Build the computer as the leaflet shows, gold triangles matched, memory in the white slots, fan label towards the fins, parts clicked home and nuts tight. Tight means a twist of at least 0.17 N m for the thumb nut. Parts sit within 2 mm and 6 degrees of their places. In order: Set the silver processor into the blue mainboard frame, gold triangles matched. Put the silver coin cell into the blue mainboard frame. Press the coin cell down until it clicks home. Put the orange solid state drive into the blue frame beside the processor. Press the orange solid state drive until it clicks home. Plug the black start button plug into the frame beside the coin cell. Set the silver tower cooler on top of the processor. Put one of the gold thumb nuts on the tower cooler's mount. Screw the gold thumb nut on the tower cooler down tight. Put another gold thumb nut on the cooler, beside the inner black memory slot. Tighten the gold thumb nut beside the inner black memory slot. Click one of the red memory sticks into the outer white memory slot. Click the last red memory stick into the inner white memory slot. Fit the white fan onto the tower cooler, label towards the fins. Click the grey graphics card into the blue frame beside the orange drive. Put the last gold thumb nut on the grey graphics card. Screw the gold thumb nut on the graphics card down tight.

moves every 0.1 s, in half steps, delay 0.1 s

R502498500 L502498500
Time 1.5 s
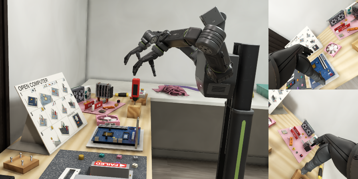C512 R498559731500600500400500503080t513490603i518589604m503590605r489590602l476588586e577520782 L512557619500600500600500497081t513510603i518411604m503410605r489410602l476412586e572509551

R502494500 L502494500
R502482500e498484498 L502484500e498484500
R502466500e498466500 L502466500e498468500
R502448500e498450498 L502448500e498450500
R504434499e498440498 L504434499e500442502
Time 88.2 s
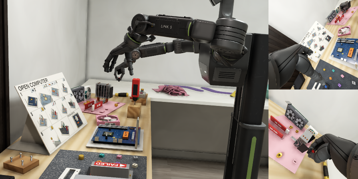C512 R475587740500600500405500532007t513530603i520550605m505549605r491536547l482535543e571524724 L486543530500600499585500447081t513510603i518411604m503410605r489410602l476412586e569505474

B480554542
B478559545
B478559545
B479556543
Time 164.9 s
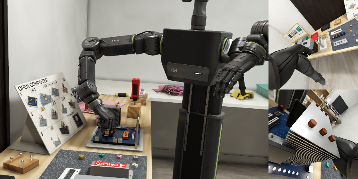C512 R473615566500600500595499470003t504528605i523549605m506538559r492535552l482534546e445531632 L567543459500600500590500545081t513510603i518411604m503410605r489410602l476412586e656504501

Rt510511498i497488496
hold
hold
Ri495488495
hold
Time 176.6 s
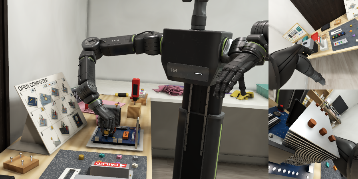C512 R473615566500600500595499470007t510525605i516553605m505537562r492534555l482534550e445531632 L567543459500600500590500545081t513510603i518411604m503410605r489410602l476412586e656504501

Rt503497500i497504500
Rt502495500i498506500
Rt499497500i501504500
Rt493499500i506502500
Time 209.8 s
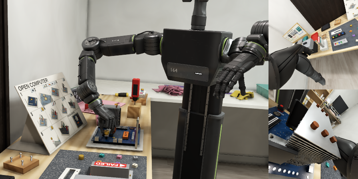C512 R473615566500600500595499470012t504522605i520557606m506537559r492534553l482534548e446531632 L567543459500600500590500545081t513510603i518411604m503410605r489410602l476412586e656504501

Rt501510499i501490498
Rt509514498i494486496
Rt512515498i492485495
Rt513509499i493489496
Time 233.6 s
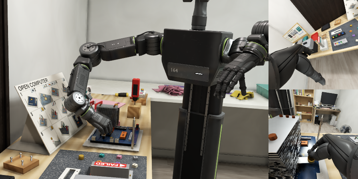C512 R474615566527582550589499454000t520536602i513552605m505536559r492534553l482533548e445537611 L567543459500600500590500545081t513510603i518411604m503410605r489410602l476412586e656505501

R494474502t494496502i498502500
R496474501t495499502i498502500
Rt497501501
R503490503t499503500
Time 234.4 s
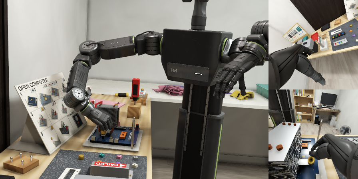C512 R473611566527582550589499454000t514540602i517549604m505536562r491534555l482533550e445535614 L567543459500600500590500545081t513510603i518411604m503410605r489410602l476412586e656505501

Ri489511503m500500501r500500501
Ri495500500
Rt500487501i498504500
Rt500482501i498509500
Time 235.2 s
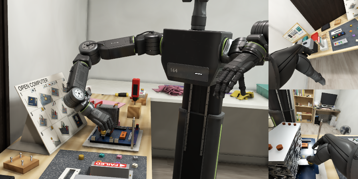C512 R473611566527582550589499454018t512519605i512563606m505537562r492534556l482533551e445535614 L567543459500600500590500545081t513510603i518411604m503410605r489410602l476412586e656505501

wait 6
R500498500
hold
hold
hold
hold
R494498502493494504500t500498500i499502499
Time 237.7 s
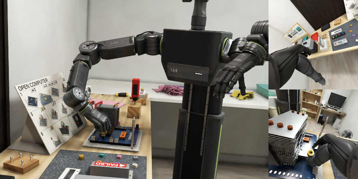C512 R469614566516590541594499465022t512515604i512563605m505537562r492534556l482533551e445535615 L567543459500600500590500545081t513510603i518411604m503410605r489410602l476412586e656505501

R501500504476500509500t501504500i501496500l501500499
R502500506465500514500t502519496i503482496m500500498r500500498l501500498e497480549
R504498507461500516500t500501500i500499500m499500500r500501500l501500500
R502498509460500515500t501516496i501485496m500500499r500500499l500500499
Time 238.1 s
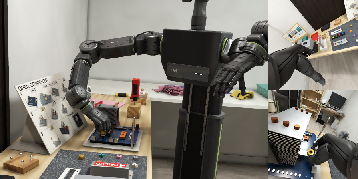C512 R469615566512595530594499465009t513524603i514555604m505537561r492534555l482533549e445534619 L567543459500600500590500545081t513510603i518411604m503410605r489410602l476412586e656505501

R502500509460502515500t499494501i498505501m500500501r500500501l500500501
R501502507460502515500i499505501
R501502507463500515500t500492501i499506501
R501500504472500510500t500496501i500503501
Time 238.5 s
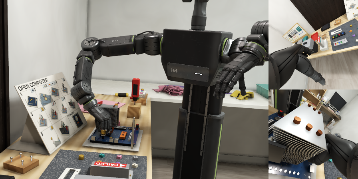C512 R469615567504600509594500465015t512520604i513559605m505536562r492534555l482533550e445531629 L567543459500600500590500545081t513510603i518411604m503410605r489410602l476412586e656505501

Rt500499500i500500501
Rt500501500i500499500
hold
hold
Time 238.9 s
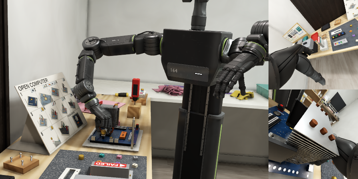C512 R469615567500600499594500465017t512518604i513560606m505536562r492534555l482533550e446531634 L567543459500600500590500545081t513510603i518411604m503410605r489410602l476412586e656505501

hold
Rt500503500i500497500
Rt500505500i500495500
Ri500495500
Rt500504500i500494500
Rt500504500i500499500
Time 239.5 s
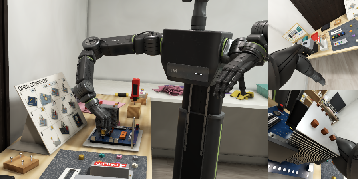C512 R469615567500600499594500465012t513522604i513557606m505536562r492534555l482533550e446531634 L567543459500600500590500545081t513510603i518411604m503410605r489410602l476412586e656505501

Rt500504500
Rt500499500i500497499
Rt500504499i501490498r500500499l500500499
Rt501507498i502488497m500500497r500500497l500500498
hold
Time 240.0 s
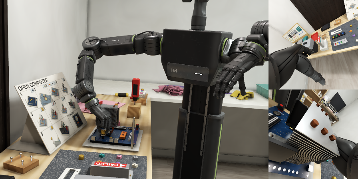C512 R469615566500600499594499465008t513525604i512555606m505536562r492534555l482533550e446531634 L567543459500600500590500545081t513510603i518411604m503410605r489410602l476412586e656505501

Rt501509498i502488497l501500498
Rt501511497i502487496m500500497r500500498l501501498
Rt501512496i502485495r500500498
Rt501514495i502483494m500500497r500500498l500500498
Rt502515495i503481494m500500497r500500498l500500498
Rt502516494i503481493r500500498
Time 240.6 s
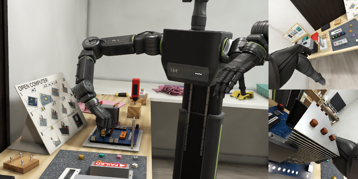C512 R469615566500600499594500465007t513526604i513554606m505537557r492534551l483533547e446531634 L567543459500600500590500545081t513510603i518411604m503410605r489410602l476412586e656505501

Rt502516495m500500498r500500498l500500498
Rm500500498r500501498
hold
hold
Rm500501499r499501499l500501499
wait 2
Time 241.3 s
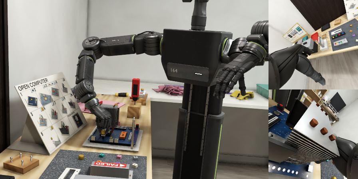C512 R469615566500600499594499465007t512526604i513554606m505538553r491535547l482534543e446531634 L567543459500600500590500545081t513510603i518411604m503410605r489410602l476412586e656505501

Rt501510497i502490497m500499501r500499501l500499501
Rt500496500i500504500m500499502r501499502l500499502
Rt498495500i501505500m500499503r501499503
Rt494497500i505503500m500500503l501500502
Rt489501500i510498500r500500502l501500502
Rt488505500i512495500m500500502
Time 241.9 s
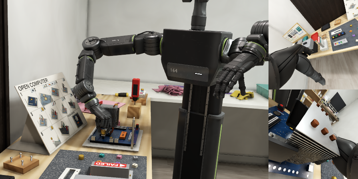C512 R469615567500600499594500465012t510522604i514558606m505537555r492534550l482533545e446531634 L567543460500600500590500545081t513510603i518411604m503410605r489410602l476412586e656505501

Rt492507500i508493500r500500502
Rt501510500i501490499l500500501
Rt510515498i494485496m500500501
Rt514517496i492481493
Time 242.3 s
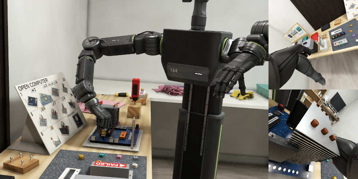C512 R469615567500600499594500465003t500529604i525552606m505537557r492534552l482533547e446531634 L567543459500600500590500545081t513510603i518411604m503410605r489410602l476412586e656505501

Rt515511498i493485495
Rt514511497m500500501
Rt514512496i493485493l500500501
Rt514513495r500500501
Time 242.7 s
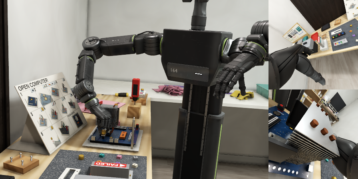C512 R469615567500600499594499465001t504531605i523552606m505537558r492534552l482533547e446531634 L567543459500600500590500545081t513510603i518411604m503410605r489410602l476412586e656505501

Rt514514494i495483492
Rt514516493
Ri496482492
Rt514517493
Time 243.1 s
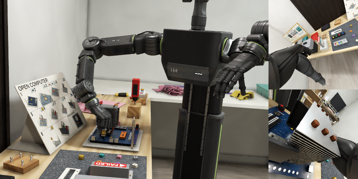C512 R469615567500600499594499465002t504530603i520552606m505537559r492534553l482533548e446531634 L567543459500600500590500545081t513510603i518411604m503410605r489410602l476412586e656505501

Ri497481493
Rt509496501i497501500
Rt508492501i498504500
Rt506492501i498505500
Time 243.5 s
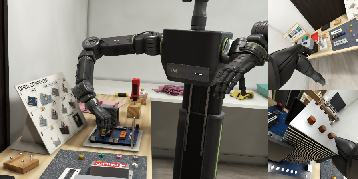C512 R469615566500600499594499465003t508529603i514554606m505537559r492534553l482533548e446531633 L567543459500600500590500545081t513510603i518411604m503410605r489410602l476412586e656505501

Rt500496500i502503499
Rt491500500i508500500
Rt487504500i512496500
Rt488506500i512494500
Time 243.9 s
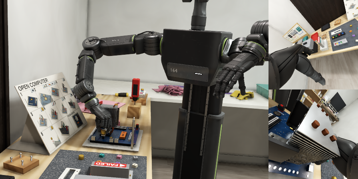C512 R469615567500600499594500465012t510522604i515558605m505537559r492534553l482533548e446531634 L567543460500600500590500545081t513510603i518411604m503410605r489410602l476412586e656505501

Rt496509500i505492499
Rt506513499i497487497
Rt513517497i492482494
Rt515511498i492485495
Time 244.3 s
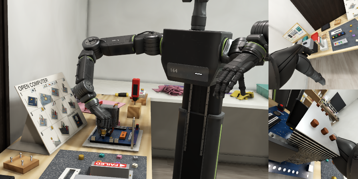C512 R469615567500600499594500465000t501531604i525551605m505537559r492534553l482533548e446531634 L567543459500600500590500545081t513510603i518411604m503410605r489410602l476412586e656505501

hold
Rt514511497
Rt514513495i495484493
Rt514514494
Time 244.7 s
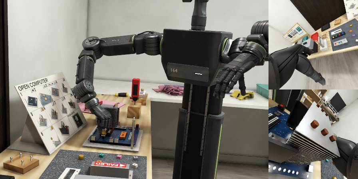C512 R469615567500600499594499465001t503530605i521552606m505537559r492534553l482533548e446531634 L567543460500600500590500545081t513510603i518411604m503410605r489410602l476412586e656505501

Rt514515493i495483492
Rt514516493i496482492
Rt514517493
Ri501481493
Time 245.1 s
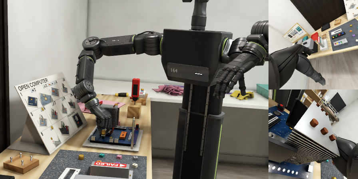C512 R469615566500600499594499465003t505530603i515554606m505537559r492534553l482533548e446531633 L567543459500600500590500545081t513510603i518411604m503410605r489410602l476412586e656505501

Rt507515495
Rt506507498i501489497
Rt506496501i499501500
Rt507491501i498505500
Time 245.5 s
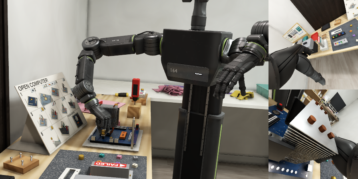C512 R469615566500600499594499465002t507530603i513553605m505537559r492534553l482533548e446531634 L567543459500600500590500545081t513510603i518411604m503410605r489410602l476412586e656505501

Ri499505500
hold
Rt500498500
hold
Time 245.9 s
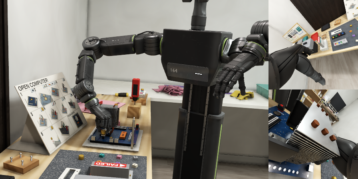C512 R469615567500600499594500465013t513522604i512558606m506537559r492534553l482533548e446531634 L567543460500600500590500544081t513510603i518411604m503410605r489410602l476412586e656505501

Rt500500501
Rt500499500i501499499m500500502r500500501l500500501
Rr499500502
Rt499502500i500498500m500500503l500500502
Rt500504500i500497500
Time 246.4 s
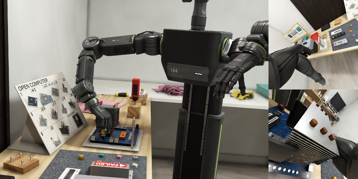C512 R469615567500600499594500465014t513521604i513558605m506536560r492534554l482533549e446531634 L567543459500600500590500545081t513510603i518411604m503410605r489410602l476412586e656505501

hold
Rt500504500i500497500
Rt500504500i500501500
Rt500501500i500498500
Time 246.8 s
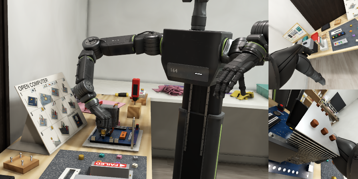C512 R469615567500600499594500465009t513525605i513557605m506536562r491534555l482533550e446531634 L567543459500600500590500545081t513510603i518411604m503410605r489410602l476412586e656505501

Rt501512496i502487496m500500499r500500499l501500498
Rt502518493i503480493m500500497r500500497
hold
Rt502518494i503481494m500500497l501500498
Rt502518493i503480493m500500497r500500498
Rt502519493r500500498l500500498
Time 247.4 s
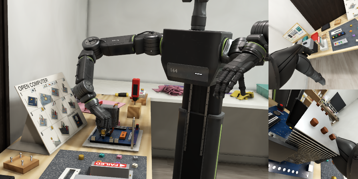C512 R469615566500600499594499465006t513527604i513555605m506537559r491534553l483533548e446531634 L567543459500600500590500545081t513510603i518411604m503410605r489410602l476412586e656505501

Rt503524490i504476490m500500497r500500498l500500498
Rt503526488i505474488r500500498l500500498
Rt504529486i506471486m500500497r500500498
Rt507531484i506468483r500501498l500500498
Rt510530485
Rt512530485
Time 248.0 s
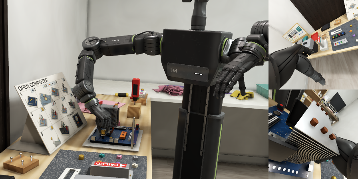C512 R469615566500600499594499465005t513527604i513554605m506537554r492534549l482533544e446531634 L567543459500600500590500545081t513510603i518411604m503410605r489410602l476412586e656505501

Rt513530484
hold
Ri505469484
hold
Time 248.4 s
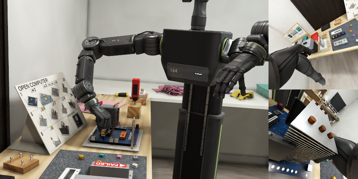C512 R469615566500600499594500465005t518527604i514553605m506537554r492535549l482533544e446531634 L567543459500600500590500545081t513510603i518411604m503410605r489410602l476412586e656505501

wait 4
R502500506
R503500503
R501500502
hold
hold
hold
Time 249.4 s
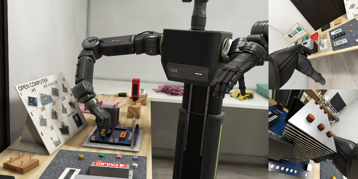C512 R468615565500600499594500465005t520527604i514553605m506537554r492535549l482533544e446531633 L567543459500600500590500545081t513510603i518411604m503410605r489410602l476412586e656505501

Rt502513495i502484494
Rt499486500i498508499
Rt500483499
Rt502485499
Rt500490500i500509500
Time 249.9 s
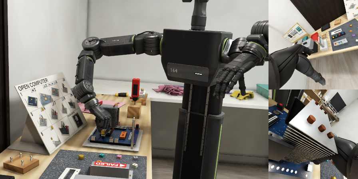C512 R469615566500600499594500465015t519519604i512557604m506537554r492535549l482533544e446531633 L567543460500600500590500545081t513510603i518411604m503410605r489410602l476412586e656505501

Rt498501501i503504501
Rt497505501i504501501
Rt498507501i504498501
Ri503498501
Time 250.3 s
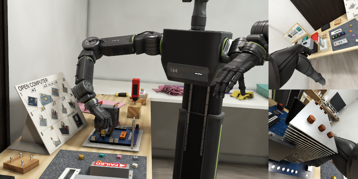C512 R469615566500600499594500465025t518513604i515564605m506537554r492535549l482533544e446531633 L567543459500600500590500545081t513510603i518411604m503410605r489410602l476412586e656505501

hold
Ri501500500
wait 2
R502498506t495503500i495498500m499500509r500499507l500500506
R505498509
